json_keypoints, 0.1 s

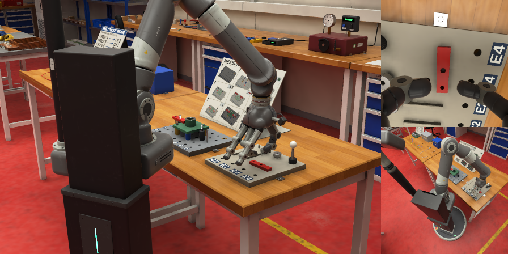R 344 -322 69, 0 0 -100, -89 46 0, 33, tips 0 -30 158, 30 125 157, 0 27 160, -30 125 156. Base. Camera -1105 -778 674, 85 42 -32, 44 -90 -3
{"arm": {"points": [343.6, -321.9, 188.9, 367.4, -334.4, 69.0, 320.1, -309.8, 68.9], "thumb": [0.0, -29.6, 157.9], "index": [30.3, 124.5, 157.2], "middle": [0.0, 27.0, 159.8], "ring": [-30.3, 125.1, 156.4]}, "base": [0.0, 0.0, 0.000]}

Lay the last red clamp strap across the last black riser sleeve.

{"arm": {"points": [343.7, -321.9, 180.8, 366.5, -333.9, 60.9, 321.0, -310.3, 60.8], "thumb": [0.0, -28.6, 157.9], "index": [30.3, 124.6, 157.2], "middle": [0.0, 25.0, 159.8], "ring": [-30.3, 124.1, 157.4]}}
